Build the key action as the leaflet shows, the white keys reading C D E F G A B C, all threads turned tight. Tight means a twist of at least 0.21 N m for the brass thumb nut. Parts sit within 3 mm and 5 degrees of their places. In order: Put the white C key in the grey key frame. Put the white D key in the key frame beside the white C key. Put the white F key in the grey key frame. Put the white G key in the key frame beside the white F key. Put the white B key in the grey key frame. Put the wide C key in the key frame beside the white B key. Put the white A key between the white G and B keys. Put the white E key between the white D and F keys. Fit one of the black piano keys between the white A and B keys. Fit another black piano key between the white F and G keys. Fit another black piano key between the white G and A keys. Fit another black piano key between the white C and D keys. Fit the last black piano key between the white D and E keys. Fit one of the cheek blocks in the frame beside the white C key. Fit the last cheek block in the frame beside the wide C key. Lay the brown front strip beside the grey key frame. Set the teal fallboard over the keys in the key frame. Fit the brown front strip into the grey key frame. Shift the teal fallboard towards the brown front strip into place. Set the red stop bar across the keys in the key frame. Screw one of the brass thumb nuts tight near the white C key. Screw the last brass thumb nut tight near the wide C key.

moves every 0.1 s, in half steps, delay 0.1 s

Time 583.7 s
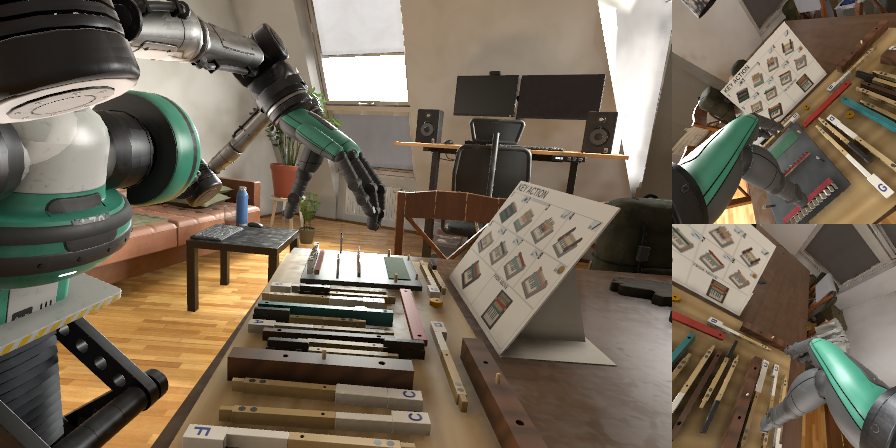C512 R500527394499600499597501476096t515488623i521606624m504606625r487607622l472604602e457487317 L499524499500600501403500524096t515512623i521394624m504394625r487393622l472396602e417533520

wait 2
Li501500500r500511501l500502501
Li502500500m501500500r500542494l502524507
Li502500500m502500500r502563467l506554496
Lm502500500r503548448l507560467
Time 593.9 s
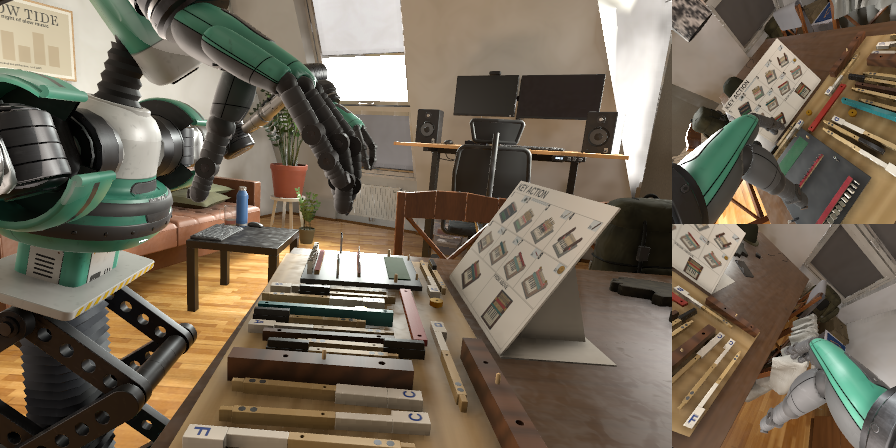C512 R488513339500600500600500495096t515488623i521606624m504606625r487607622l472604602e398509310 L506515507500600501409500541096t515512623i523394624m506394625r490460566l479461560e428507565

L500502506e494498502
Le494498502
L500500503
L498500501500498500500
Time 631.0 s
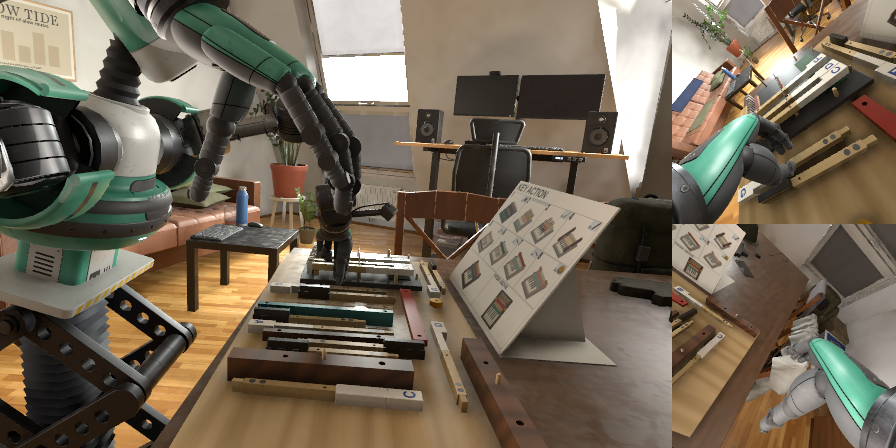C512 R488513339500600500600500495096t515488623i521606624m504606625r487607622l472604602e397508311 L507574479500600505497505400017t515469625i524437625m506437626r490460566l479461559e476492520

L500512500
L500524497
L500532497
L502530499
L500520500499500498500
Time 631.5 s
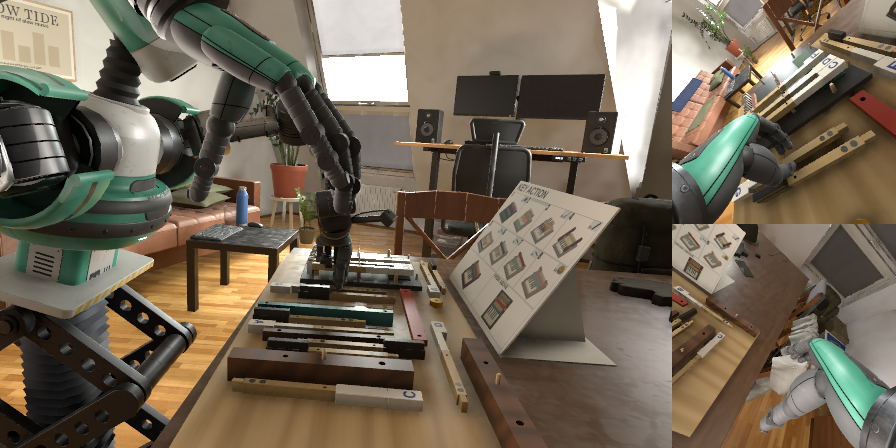C512 R488513339500600500600500495096t515488623i521606624m504606625r487607622l472604602e397508310 L507578479500600505497505400017t515469625i524437625m506437626r490460566l479461559e477494519

hold
hold
hold
hold
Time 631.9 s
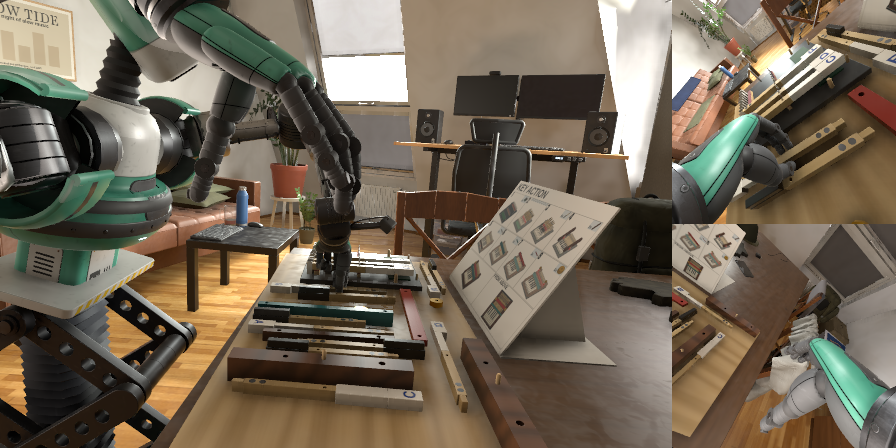C512 R488513339500600500600500495096t515488623i521606624m504606625r487607622l472604602e397508310 L507581479500600504497504400017t515469625i524437625m506437626r490460566l479461559e478495519

Lt500494500i500505500m500505500
hold
Lt500494500i500505500m500506500
Lt500497499i500501499m500502499
Lt500492497i499503499m500503498r500500499l500500499
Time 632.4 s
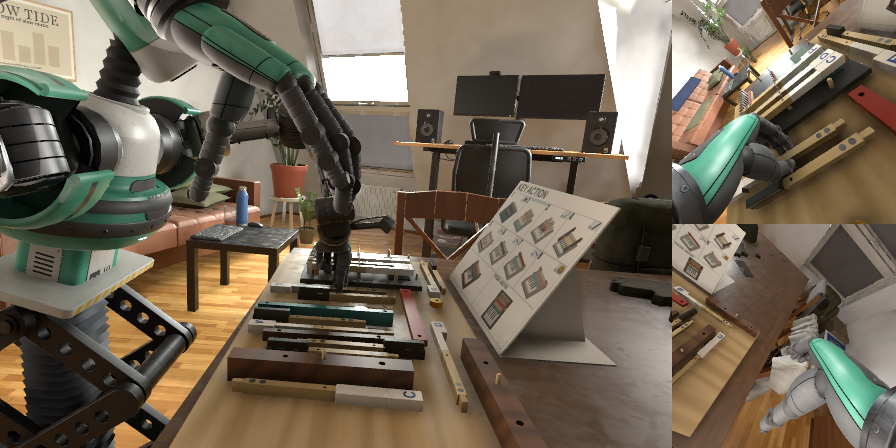C512 R488513339500600500600500495096t515488623i521606624m504606625r487607622l472604602e397508310 L507581479500600504497504400010t515466625i524441626m506441626r490460566l479461559e478495519

Lt501489496i499504498m500504497r500500497l500500497
L500488500t501490497
L500468500i499505498m499505498r500500497l501500497
L501438502i499505499r500500497e488466508
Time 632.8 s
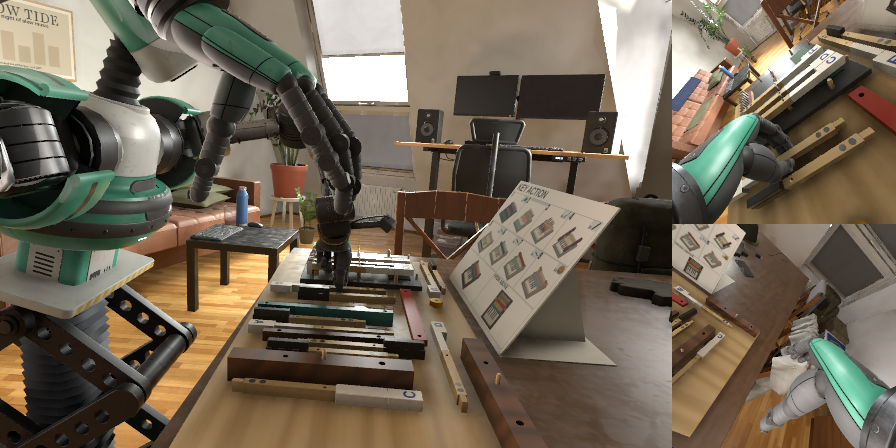C512 R488513339500600500600500495096t515488623i521606624m504606625r487607622l472604602e397508310 L508580479500600504497504400008t515464624i524441625m507441625r490460563l479461557e478495519

L501406502500502500500r500500497l500499498e481450514
L501396510500518500500r500500497l500500498e470446529
L503414521500542500500e460454548
L503446534501562502500r500499497l500499498e453468562
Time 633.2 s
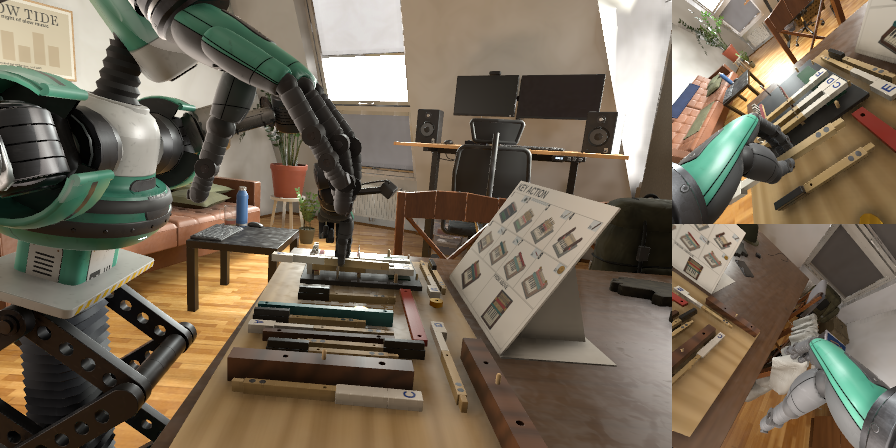C512 R488513339500600500600500495096t515488623i521606624m504606625r487607622l472604602e397508311 L508562480501600504489504401008t515465625i524441626m506441625r491460560l479460554e474486523

L503478540501572502500e447484576
L504494541500576500500
L506498540500578500500r499499499l500499499
L505500539498580501500
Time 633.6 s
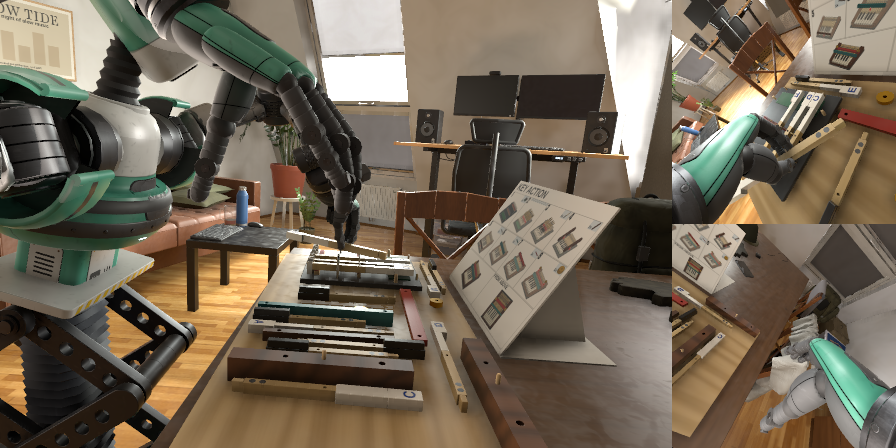C512 R488513339500600500600500495096t515488623i521606624m504606625r487607622l472604602e397508311 L509557488503600503442504418008t515465625i524441626m506441625r491459557l479459552e463482537

L505500539498580501500e408566602
L505500539499580498500r500499499l500500499e396590599
L506500540499580498500e390596583
L506498543499580498500
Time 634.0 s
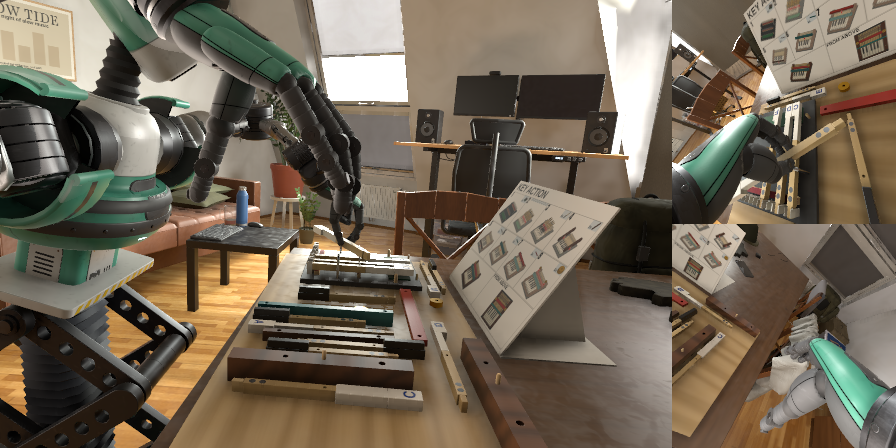C512 R488513339500600500600500495096t515488623i521606624m504606625r487607622l472604602e397508311 L510557496504600502408504461008t515465625i524441626m506441625r490458556l478458551e445494556

L506500543500578500500
L507498542499578498500
L507500542497580500500
L508500543497580500500
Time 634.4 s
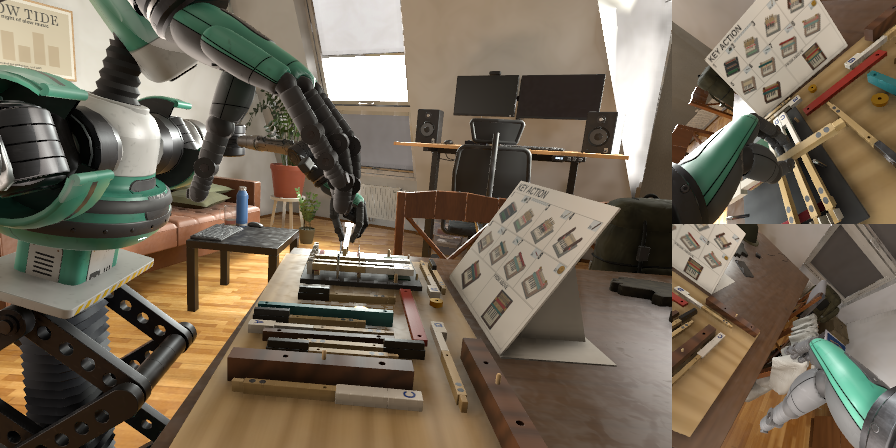C512 R488513339500600500600500495096t515488623i521606624m504606625r487607622l472604602e397508311 L511557504504600500401504515008t515465625i524441626m506441625r490458556l478458551e425508566

L510498545499578498500
L510498545499578498500
L508498543498580501500
L508498543498580501500
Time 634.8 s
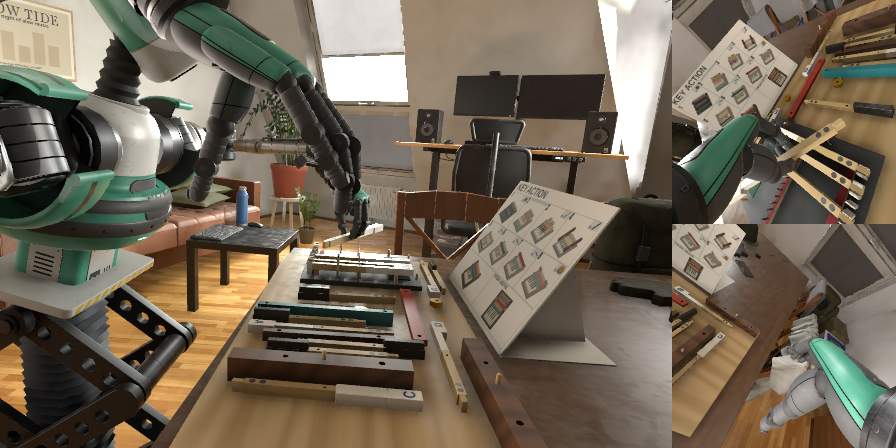C512 R488513339500600500600500495096t515488623i521606624m504606625r487607622l472604602e397508310 L512558513503600498423504564008t515465625i524441626m506441625r490458556l478458551e418511567

L507498542500580500500
L507500542499578498500
L507498539499576498500e563468484
L506506534500568500500e564468482
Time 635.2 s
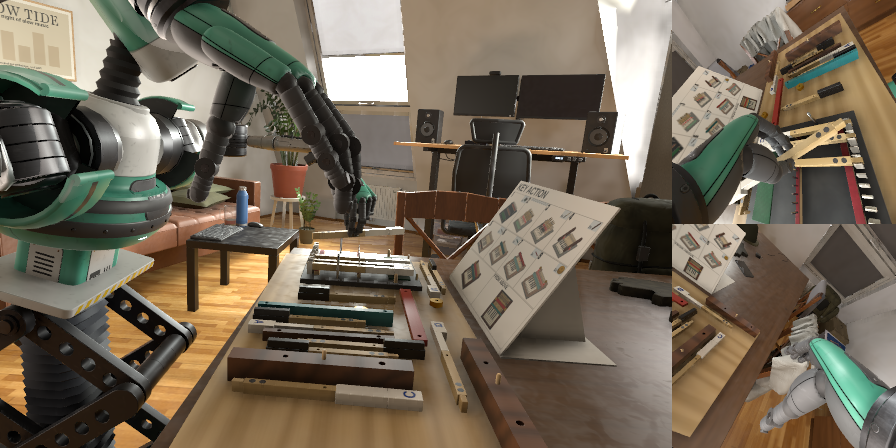C512 R488513339500600500600500495096t515488623i521606624m504606625r487607622l472604602e397508311 L514557521501600496467505594008t515465625i524441626m506441625r490458556l478458551e426507566

L505518527500556500500e557480480
L502534520501538502500e539500484
L501538510501520502500
L500528503t500491497r500499500
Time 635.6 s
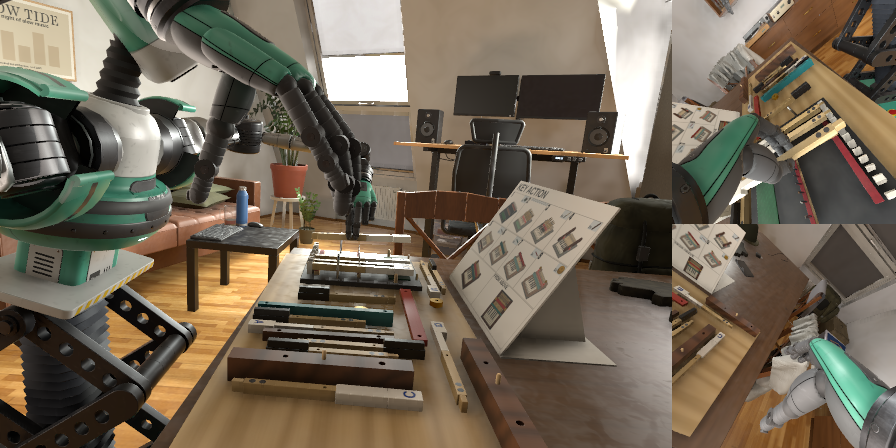C512 R488513339500600500600500495096t515488623i521606624m504606625r487607622l472604602e397508310 L514562526500600495501505600008t515465625i524441626m506441625r490458556l478458551e437504562

L500514500
L500502500
hold
hold
L500502500
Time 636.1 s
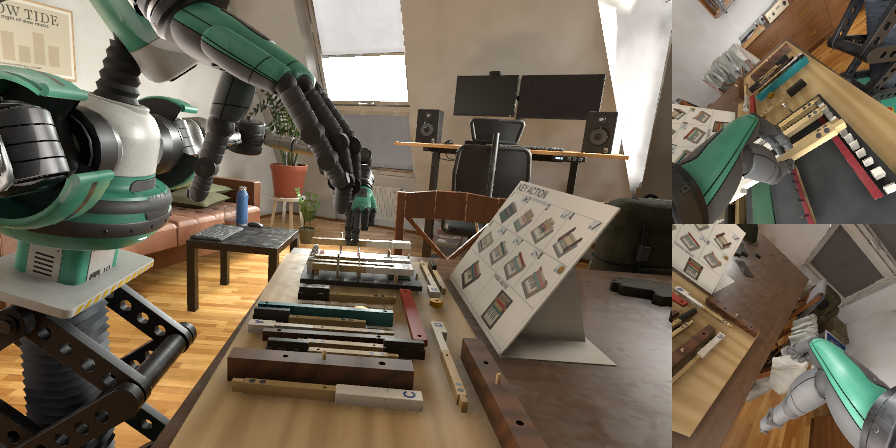C512 R488513339500600500600500495096t515488623i521606624m504606625r487607622l472604602e397508310 L514565526499600496502504600008t515465624i523441626m506441625r490457556l478458551e438504561

L499506498
L499508498500502500500
L499510498
L500510500
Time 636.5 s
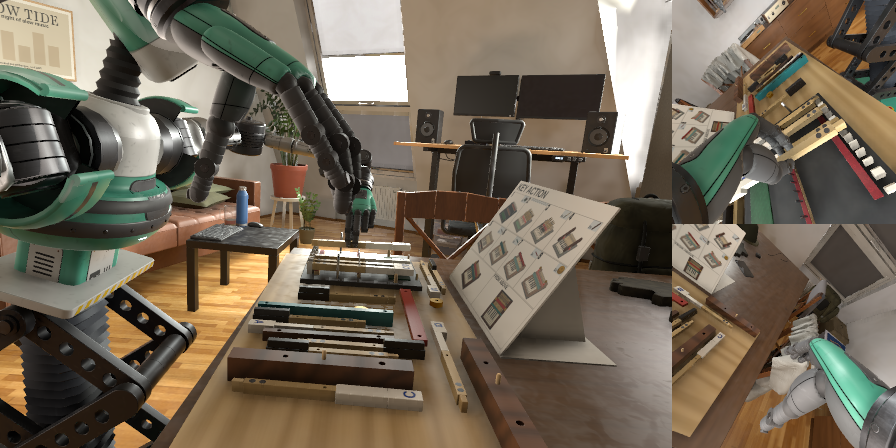C512 R488513339500600500600500495096t515488623i521606624m504606625r487607622l472604602e397508310 L514566526499600496503504600008t515465624i523441626m506441625r490457556l478458551e439505561

L499510498500500503500
L499510498
L499510498
L500510500
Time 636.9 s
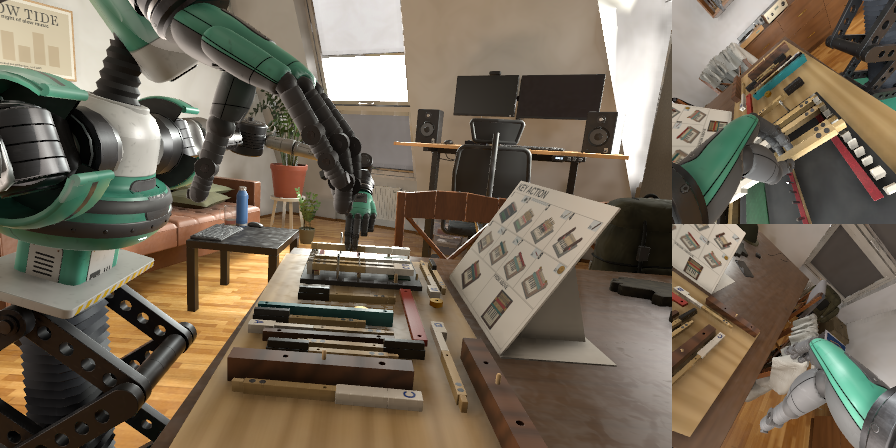C512 R488513339500600500600500495096t515488623i521606624m504606625r487607622l472604602e397508310 L514568526498600496503504600008t515465624i523441626m506441625r490457556l478458551e440505561

L500510500
L500510500
L500510500
L500508500
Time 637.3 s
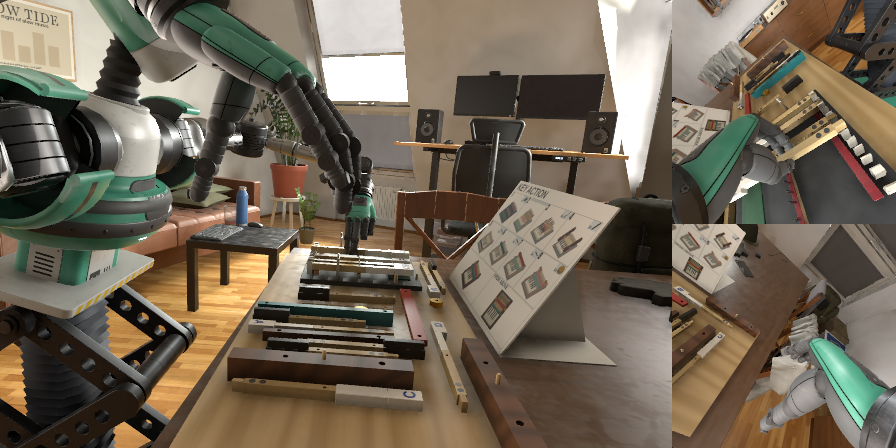C512 R488513339500600500600500495096t515488623i521606624m504606625r487607622l472604602e397508310 L514571526498600496503504600008t515465624i523441626m506441625r490457556l478458551e440506561

hold
L500500500500502500500
hold
hold
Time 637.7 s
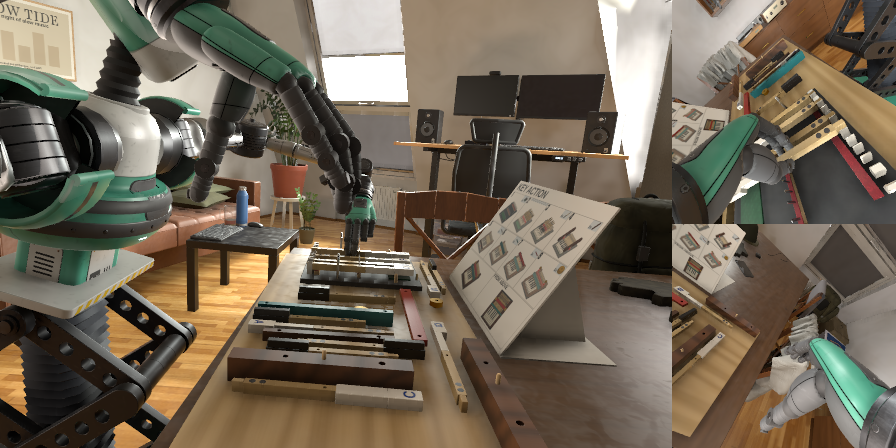C512 R488513339500600500600500495096t515488623i521606624m504606625r487607622l472604602e397508310 L514571526498600496504504600008t515465624i523441626m506441625r490457556l478458551e440506561

Lt500493498m500503499
Lt500498500i500501500m500501500
Lt500501500i500499500m500499500
Lt500501500i500498500m500499500
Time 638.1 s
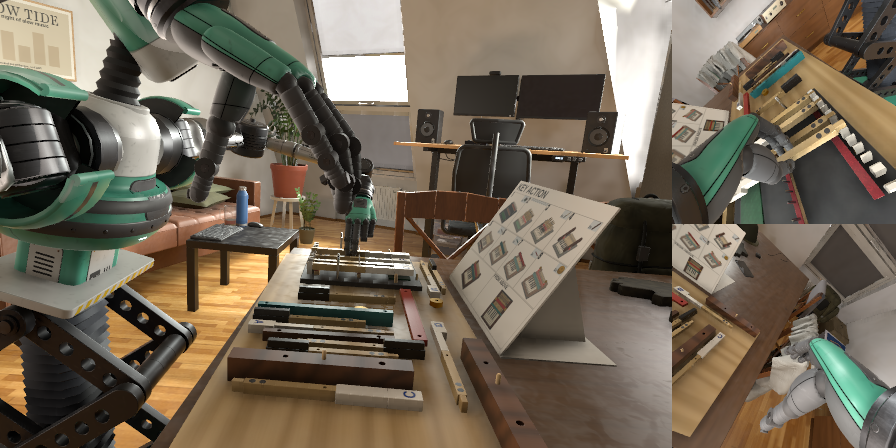C512 R488513339500600500600500495096t515488623i521606624m504606625r487607622l472604602e397508310 L514571526498600496504504600010t515466625i524441626m506441626r490457556l478458551e440506561

Lt500501500i500498500m500498500
Lt500502500i500497500m500497500
Lt500504500i500496500m500496500r500501502l500501502
Li500497500r500502504l500501503
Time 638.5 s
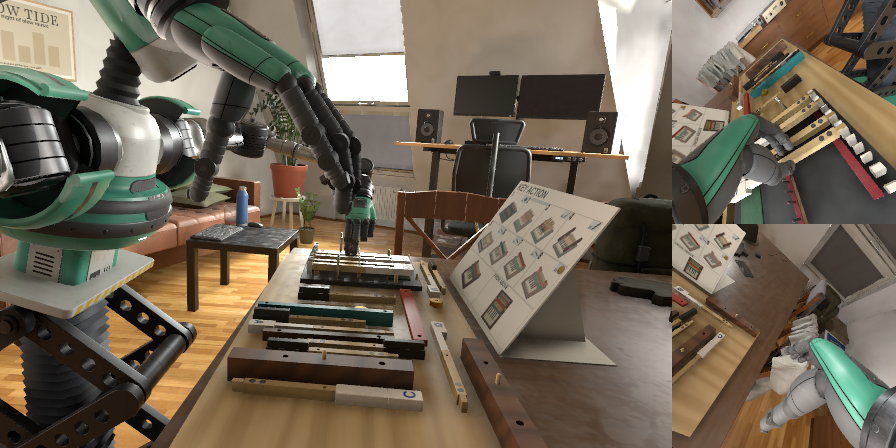C512 R488513339500600500600500495096t515488623i521606624m504606625r487607622l472604602e397508310 L514571526498600496504504600015t514468625i524438626m506438626r490457556l478458551e440506561

Li500499500r500503504l501502506
Lr500501505l500501504
Lr500500504l500500502
Lr500500504l500500502
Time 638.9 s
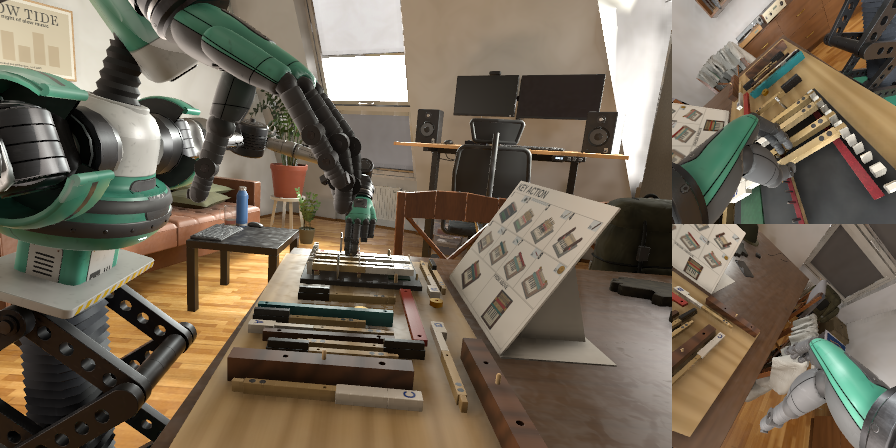C512 R488513339500600500600500495096t515488623i521606624m504606625r487607622l472604602e397508310 L514571526498600496504504600019t514470625i524436626m506436626r490460562l478460556e440506561

Lr500500502
Lr500500502
L500496500l501500501
L500480500l501500501
L500460494500498500500
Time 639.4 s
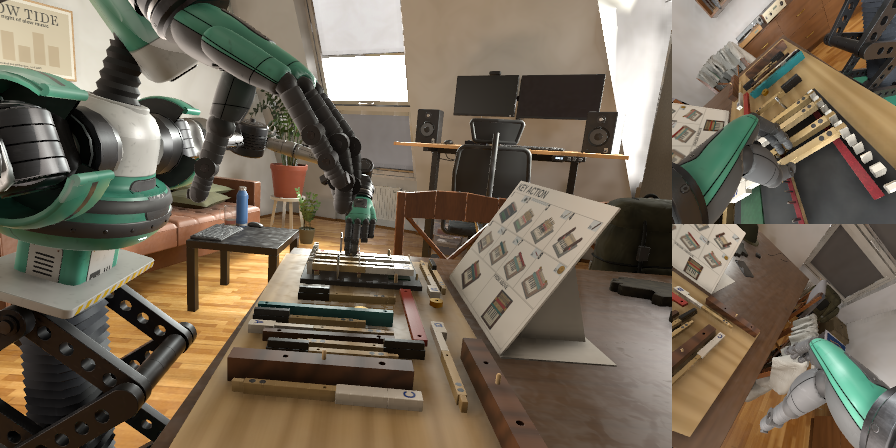C512 R488513339500600500600500495096t515488623i521606624m504606625r487607622l472604602e397508310 L514571526498600496504504600019t514470625i524436626m506436626r490460566l478460558e440506561

L508440472500488500500l500500501
L518432444502476499500
L529450408502460499500e502480499
L536478383499450498500e510480494
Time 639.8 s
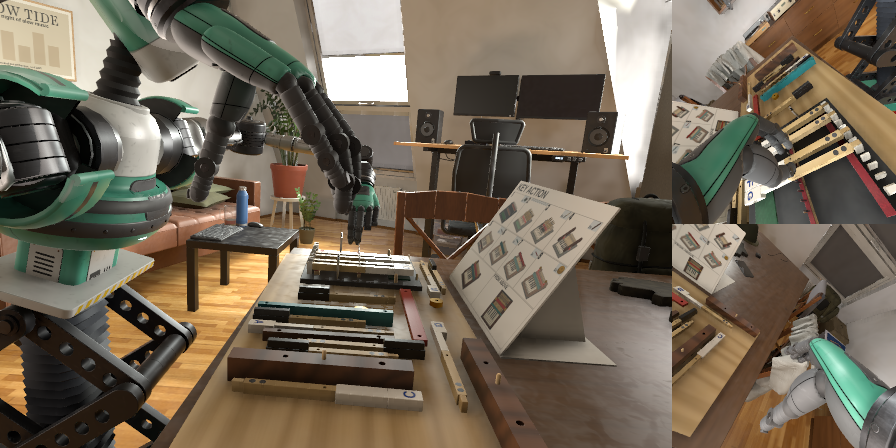C512 R488513339500600500600500495096t515488623i521606624m504606625r487607622l472604602e397508310 L516561521499600496496504600020t514470625i524436626m506436626r490459566l479460559e439504561

L541496368499442498500e525478486
L545502363499440498500e543474476
L545500360500438497500e553466464
L545500360500438497500e564460452
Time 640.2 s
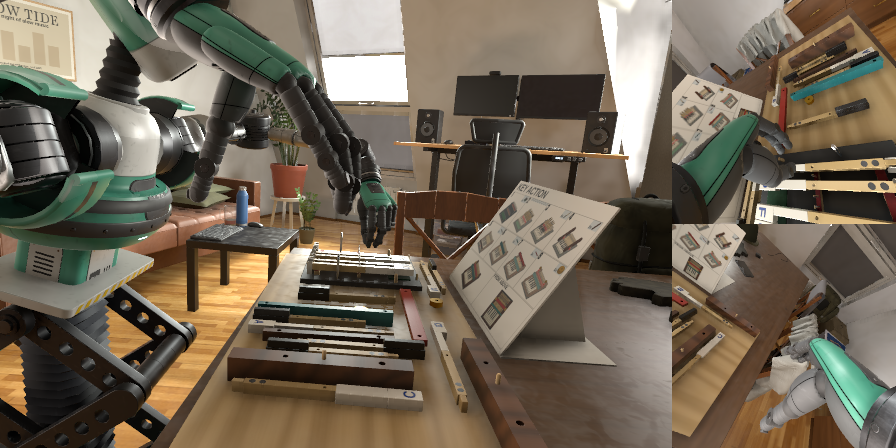C512 R488513339500600500600500495096t515488623i521606624m504606625r487607622l472604602e397508311 L525558496500600496460504591020t514470625i524436626m506436626r490459566l479460559e444499558

L543500364499440496500
L541500368499444496500
L541500368500444497500e580452400
L543500367500442497500
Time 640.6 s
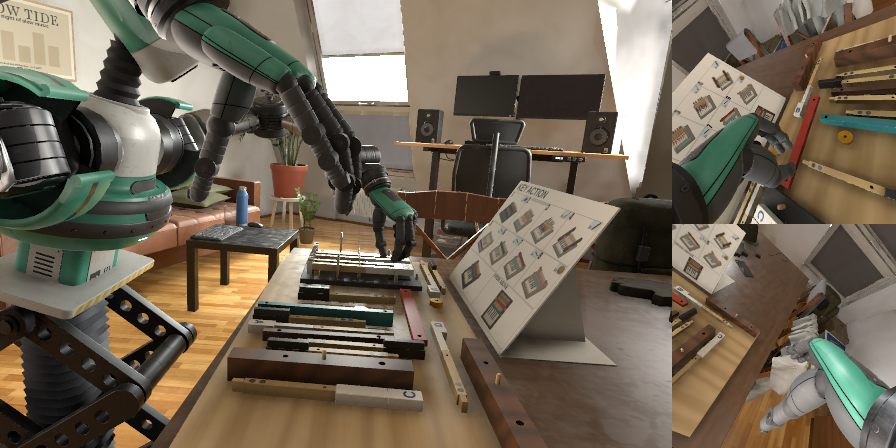C512 R488513339500600500600500495096t515488623i521606624m504606625r487607622l472604602e398508310 L534558469502600497427504568020t514470625i524436626m506436626r490459566l479460559e458489545

L547502363500440497500
L549500362502438496500
L547510368502442496500e557500341
L541522379502448496500e543522346
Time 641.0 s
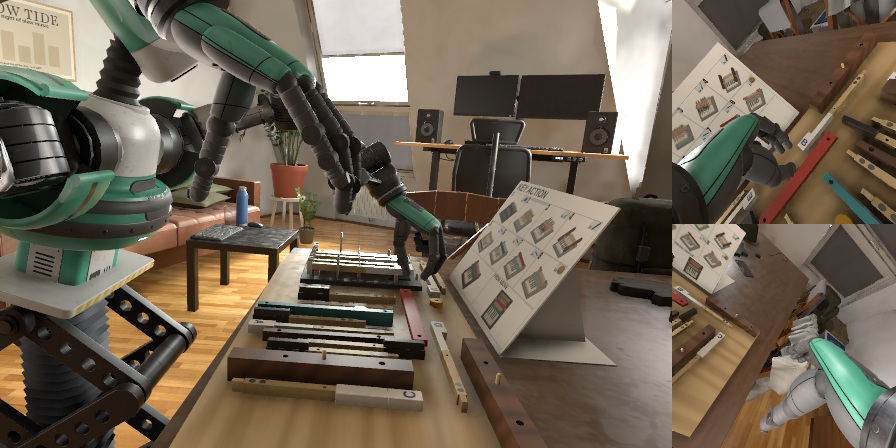C512 R488513339500600500600500495096t515488623i521606624m504606625r487607622l472604602e398508311 L543558442503600498406504534020t514470625i524436626m506436626r490459566l479460559e474484519

L530546410500460497500e532550384
L517568443500474497500e526578432
L510566475e516568470
L502558493
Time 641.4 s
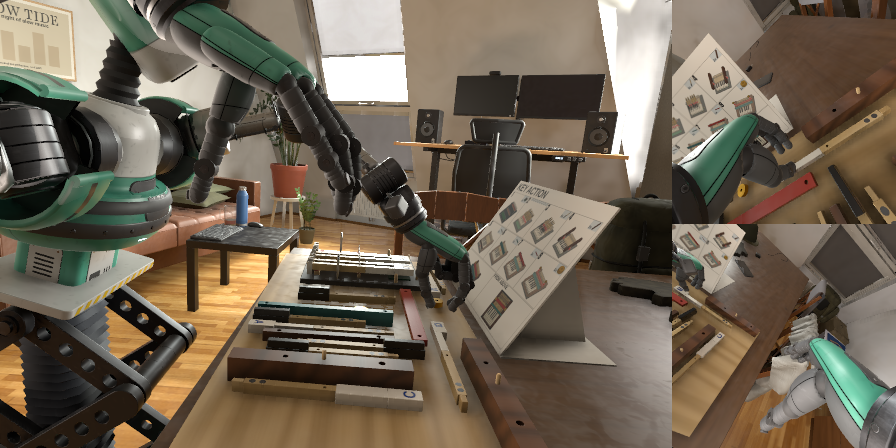C512 R488513339500600500600500495096t515488623i521606624m504606625r487607622l472604602e398508310 L550566423504600500400504506020t514470625i524436626m506436626r490459566l479460559e482493496

L502532499
hold
hold
hold
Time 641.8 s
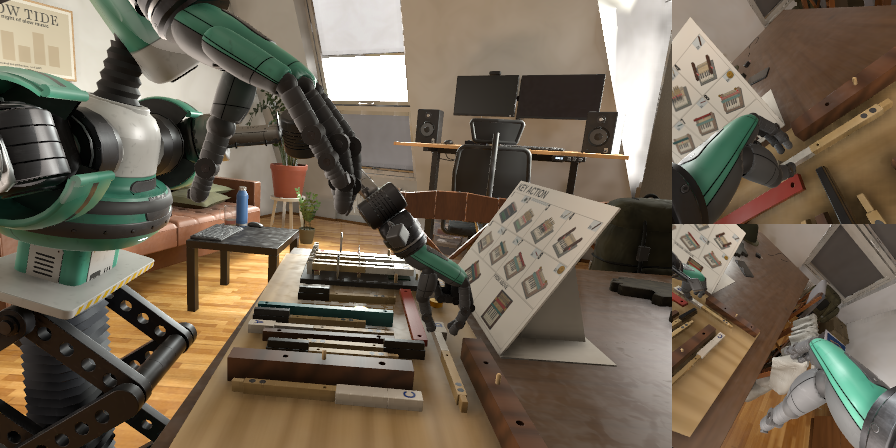C512 R488513339500600500600500495096t515488623i521606624m504606625r487607622l472604602e398508311 L550574422505600500400505505020t514470625i524436626m506436626r490459566l479460559e483499494

L500500503
hold
hold
L500500503
hold
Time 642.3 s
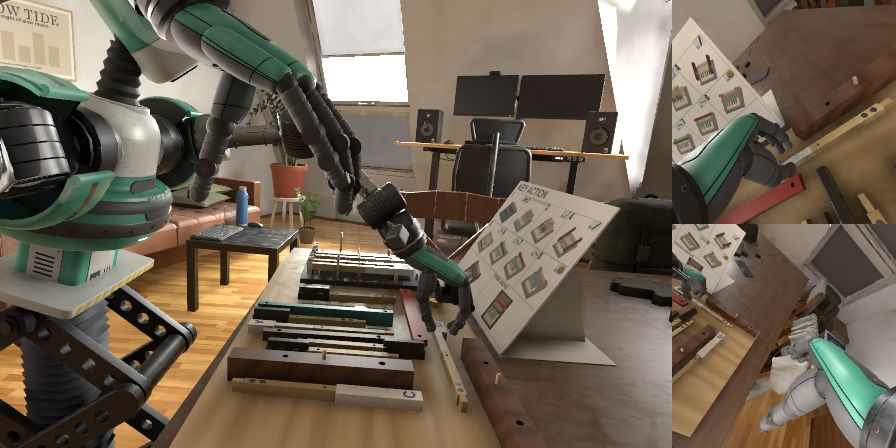C512 R488513339500600500600500495096t515488623i521606624m504606625r487607622l472604602e398508310 L550574422505600500400505505020t514470625i524436626m506436626r490459566l479460559e483499494

hold
hold
L502512499500498500500
L502524499
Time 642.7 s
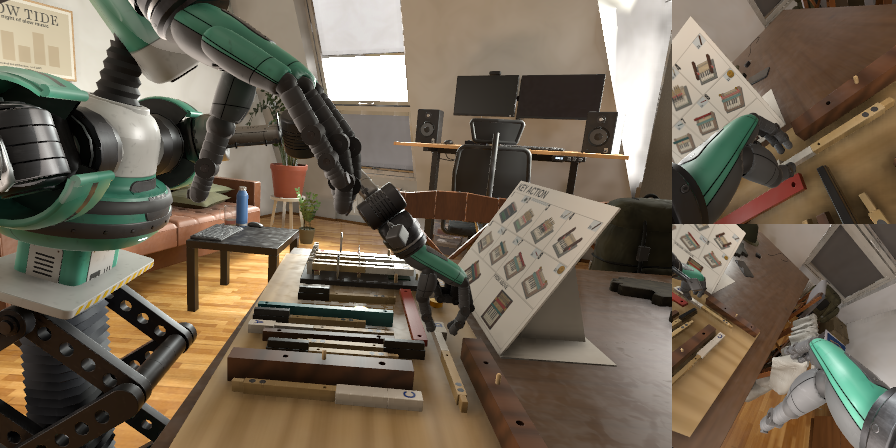C512 R488513339500600500600500495096t515488623i521606624m504606625r487607622l472604602e398508310 L550574423505600500400505504020t514470625i524436626m506436626r490459566l479460559e483499494

L500532497498498501500
L499528498
L499518498
hold
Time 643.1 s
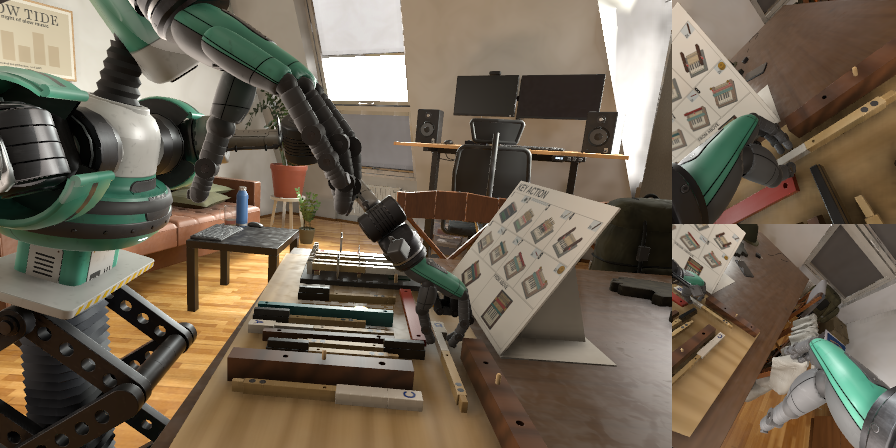C512 R488513339500600500600500495096t515488623i521606624m504606625r487607622l472604602e398508310 L550580422505600500400505503019t514470625i524436626m506436626r490459566l479460559e483503493

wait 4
L500498500
hold
hold
Lt501494500i500506500m500506500
hold
Lt500494500i500507500m500506500
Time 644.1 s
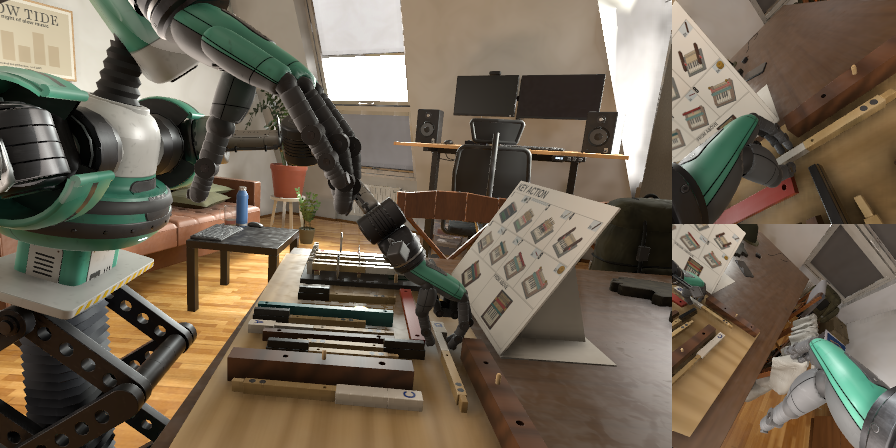C512 R488513339500600500600500495096t515488623i521606624m504606625r487607622l472604602e398508310 L550580422505600499400505503017t515469625i524438626m506437626r490459566l479460559e483503493

Lt500498499i500505499m500506499
Lt500493497m500504498
Lt501486495i499506497m500505497r500500497l500500498
Lt502479493i498507497m500506496
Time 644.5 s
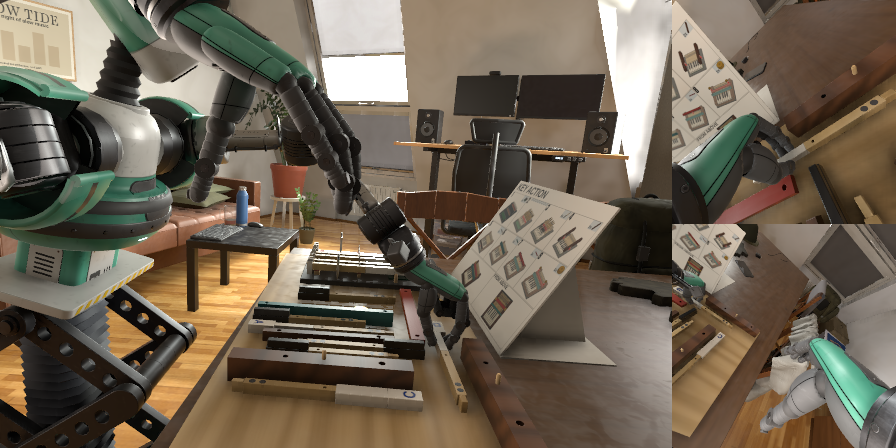C512 R488513339500600500600500495096t515488623i521606624m504606625r487607622l472604602e398508310 L550580422505600499400505503009t515467625i524443626m506443626r490459566l479460559e483503493

Lt502481494i498508497r500500497l501500497
L499488498m499508496r500500497
L500468500t502483494r500500497l501499498
L500436500r500500497l500500498e495462507
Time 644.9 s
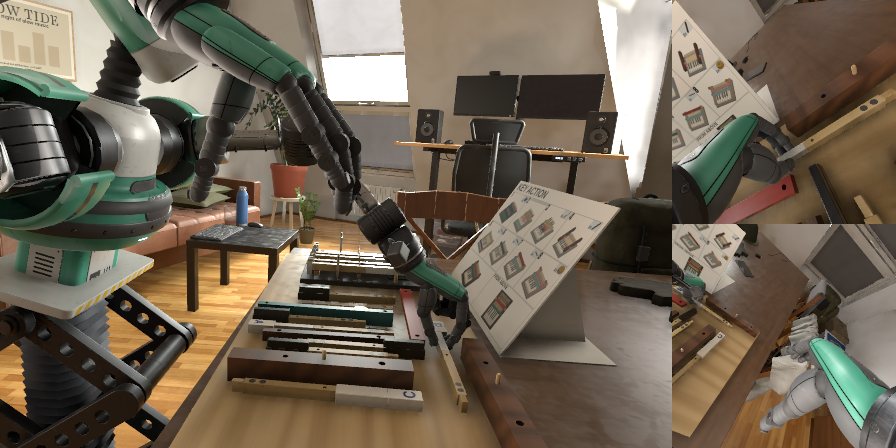C512 R488513339500600500600500495096t515488623i521606624m504606625r487607622l472604602e398508310 L550580422505600499400505503007t515464624i524442626m506442625r490460562l479460556e483503493

L498406504e492446512
L497392524500508500500r500499497l500500498
L490402559500522500500
L486434597498536501500l500499498
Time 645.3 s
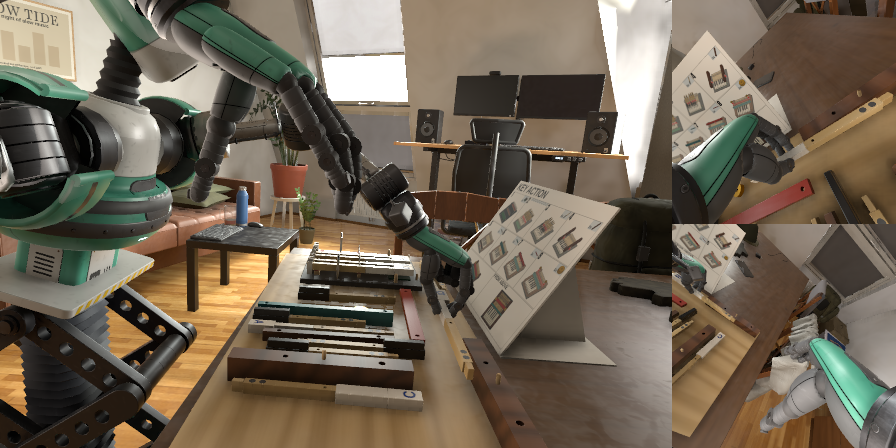C512 R488513339500600500600500495096t515488623i521606624m504606625r487607622l472604602e397508311 L550564423505600499400505505007t515464624i524442626m506442625r490459559l479460554e482494497

L482466625498548501500i498510497r499499498l500499498e459488650
L481490642497554503500e444506655
L479498646497556503500e432522647
L477502647498556504500e428538630
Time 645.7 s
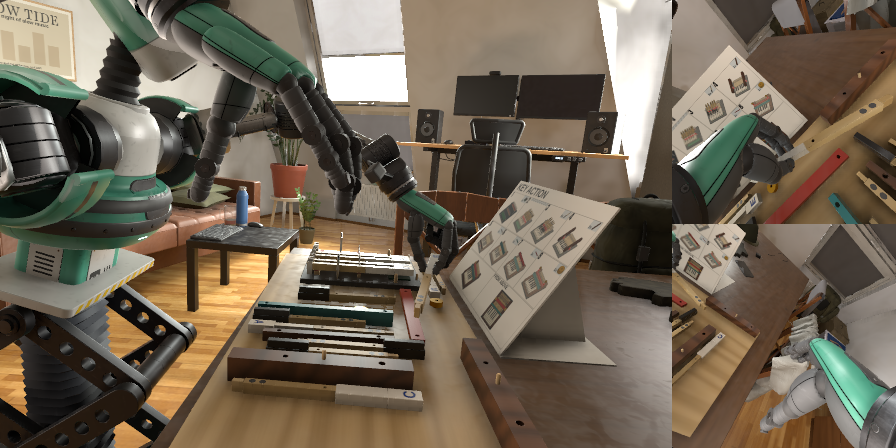C512 R488513339500600500600500495096t515488623i521606624m504606625r487607622l472604602e397508311 L547554446505600497406506534007t515464624i524442626m506442625r490458556l478459552e474490524

L480500648498558501500e425544611
L480500648498558501500e429548589
L483500648497558503500e439546567
L482498649498558504500e449538548
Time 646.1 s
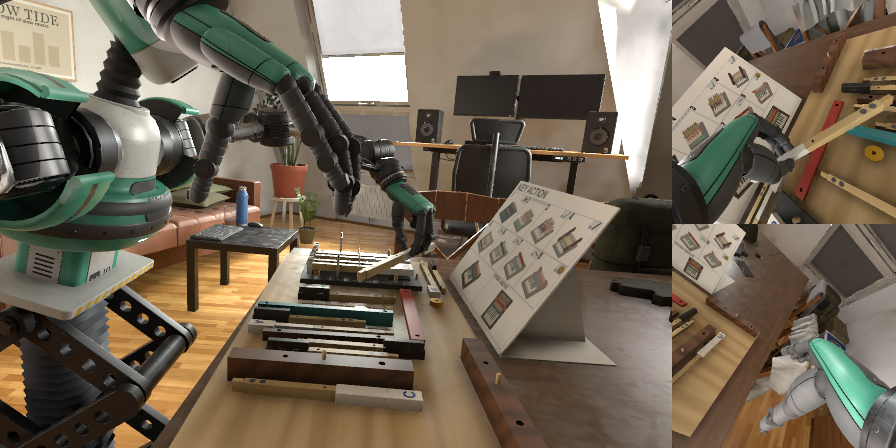C512 R488513339500600500600500495096t515488623i521606624m504606625r487607622l472604602e398509310 L542555475503600496426505567007t515464624i524442626m506442625r490458556l478459551e460498547

L479504649498558504500e464536532
L482500649500558503500e482522516
L483500648500558503500e497516503
L483500645500556503500e518508490
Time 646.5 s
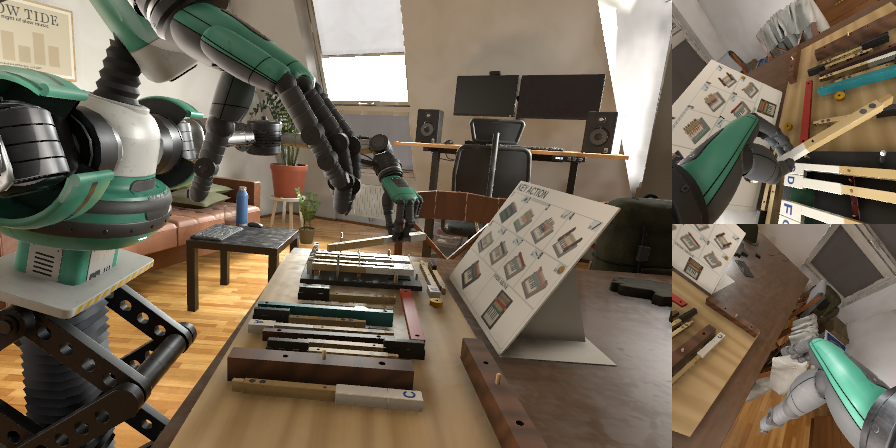C512 R488513339500600500600500495096t515488623i521606624m504606625r487607622l472604602e397508310 L538554504500600495457505590007t515464624i524442626m506442625r490458556l478459551e451505554

L482502638501554504500e531506478
L485514619501546504500i498510496m500507497r500499500l500499499e536510471
L487538591501536504500e539516469
L490552559501524504500e532518472
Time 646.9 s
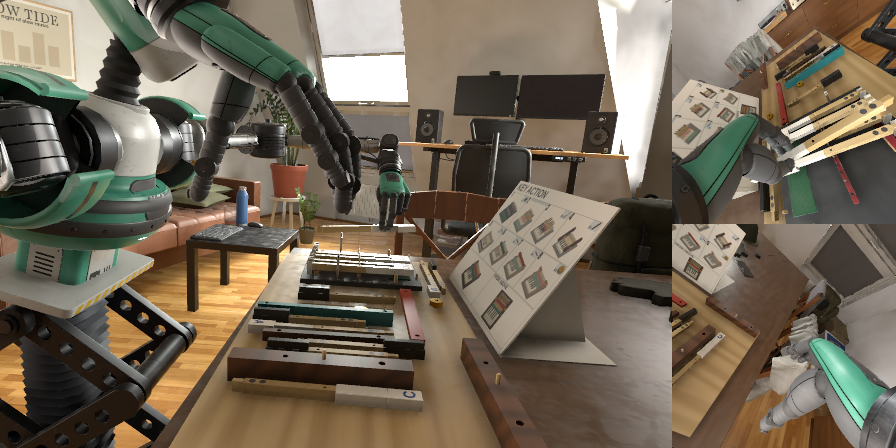C512 R488512339500600500600500495096t515488623i521606624m504606625r487607622l472604602e397508311 L534555531497600495492505600007t515464624i523442626m506442625r490458556l478459551e455506552

L495550528
L498536510
hold
hold
